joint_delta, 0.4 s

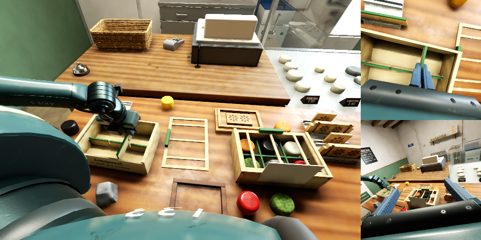R joints -3 38 47 120 -66 79 -36, 379 -344 1208, 63 77 -7, 77 -63 -5, 110. L joints 18 91 -43 130 -123 63 69, 349 386 940, 29 10 -95, 34 -94 0, 4. Torso joints 470. Base. Head 30 46. Camera 99 40 1399, 60 35 -72, 50 -87 0

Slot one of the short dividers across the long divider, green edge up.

L495494496496489496502496 B500500500
